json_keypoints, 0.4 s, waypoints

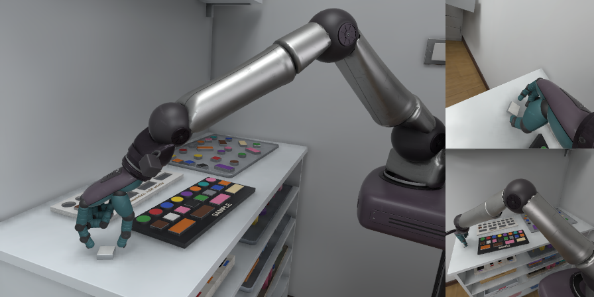R 490 559 30, 0 0 -100, 78 63 0, 23, tips 15 20 124, 15 73 125, 6 43 74, -10 41 66, -21 39 59. Base. Camera 36 931 362, 50 -83 -27, -85 -53 5
{"arm": {"points": [490.4, 559.7, 149.9, 473.5, 545.7, 30.0, 507.2, 572.7, 29.9], "thumb": [15.1, 20.1, 124.2], "index": [15.0, 73.3, 125.3], "middle": [6.4, 43.2, 73.7], "ring": [-9.6, 40.6, 66.0], "little": [-21.0, 39.0, 59.3]}, "base": [0.0, 0.0, 0.000]}

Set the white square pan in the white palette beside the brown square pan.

{"arm": {"points": [488.0, 559.5, 142.6, 472.2, 546.6, 22.5, 505.2, 572.1, 22.7], "thumb": [15.1, 21.1, 124.2], "index": [15.0, 72.3, 125.3], "middle": [6.3, 43.2, 73.8], "ring": [-9.7, 40.6, 66.2], "little": [-20.9, 39.1, 59.6]}, "base": [0.0, -0.1, 0.000]}
